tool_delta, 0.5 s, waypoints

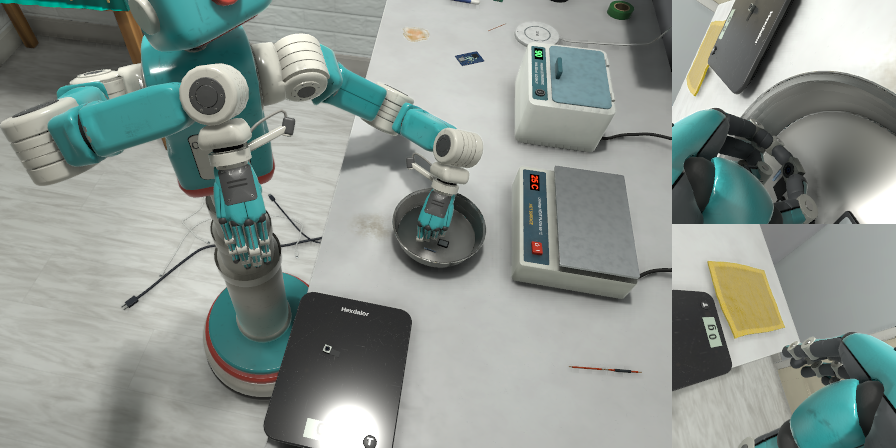R -93 493 347, 0 100 0, 27 0 -96, 63, tips 10 -8 81, 14 69 82, 3 70 83, -8 70 80, -19 69 68. L 152 744 520, 0 100 -1, 41 1 91, 3, tips 11 -21 72, 12 -39 72, 4 -29 46, -6 -26 40, -14 -26 36. Camera 1595, 0 81 59, 100 0 0

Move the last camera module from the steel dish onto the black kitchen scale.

R500500500500500500500 L500500470500500500497t500497499i501504499m500500498r500499499l500499499
